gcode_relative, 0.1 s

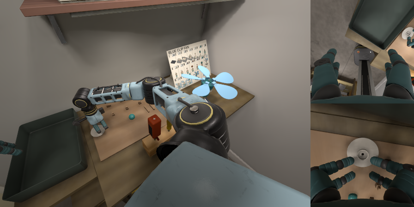R 538 -267 834, 0 0 -100, 94 -33 0, 29, tips 19 -22 109, 19 23 109, -19 22 109, -19 -23 109. L 510 46 1077, 0 0 -100, 0 -100 0, 112, tips 19 66 131, 19 -66 131, -19 -66 131, -19 66 131. Base. Head -62 45. Camera 93 -73 1404, 33 -62 -71, -88 -47 0

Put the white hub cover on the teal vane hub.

T1 G91 G1 X0.5 Y-0.3 Z-5.4 A0.0 B0.0 C0.0 S28.7
